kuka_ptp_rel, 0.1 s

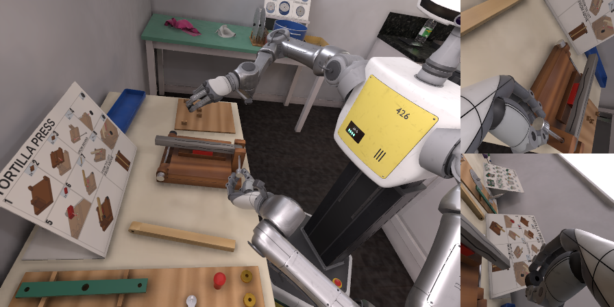R joints 3 84 -30 133 -20 -33 61, 564 -348 194, 72 -18 -67, 61 62 49, 21, tips 15 31 134, 26 68 136, 6 70 135, -12 47 60. L joints 37 38 -49 106 -101 45 -81, 473 -84 106, -32 -94 -10, -63 14 76, 17, tips 16 -35 134, 26 -68 135, 7 -68 135, -12 -47 60. Torso joints 685. Base. Camera 751 352 663, -34 -65 -68, -93 33 15

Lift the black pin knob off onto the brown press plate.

R: PTP_REL {A1 7.18, A2 -0.51, A3 -4.97, A4 0.56, A5 12.54, A6 -4.16, A7 -0.90}
R: GRIP(6.6)
R: SET_thumb({thumb_x 0.0, thumb_y -1.1, thumb_z 0.0})
R: SET_index({index_x 0.6, index_y 1.1, index_z 0.2})
R: SET_middle({middle_x 0.0, middle_y 1.0, middle_z 1.2})
L: GRIP(2.4)
